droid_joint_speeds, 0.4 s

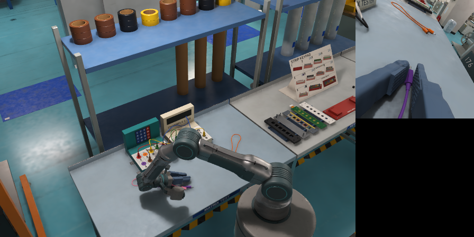R joints -40 65 85 -36 93 -29, 453 167 20, -17 -91 -37, -98 12 17, 11. Torso joints 204. Base. Camera -483 817 1347, 65 -42 -63, -56 -82 -3

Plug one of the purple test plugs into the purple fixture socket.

[0.01, -0.08, 0.04, 0.00, 0.03, -0.02, 1.00, 0.000, 0.000, 0.000, 0.000]
